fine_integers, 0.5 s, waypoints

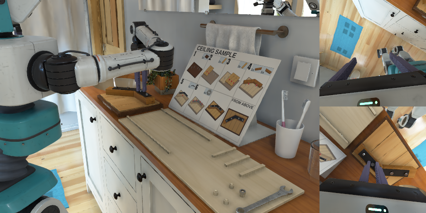R 526 -211 75, 0 0 -100, -9 100 0, 19. L 290 300 223, 0 0 -100, 0 -100 0, 128. Base. Camera -497 -796 439, 84 41 -36, 43 -90 -1
52551,-21076,7540,1445,-31370,46,1879,29029,29982,22266,31368,65,26,12800,0,0,0

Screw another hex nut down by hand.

52547,-21068,7482,2879,-31275,54,1479,29024,29984,22277,31368,65,27,12800,1,-1,3
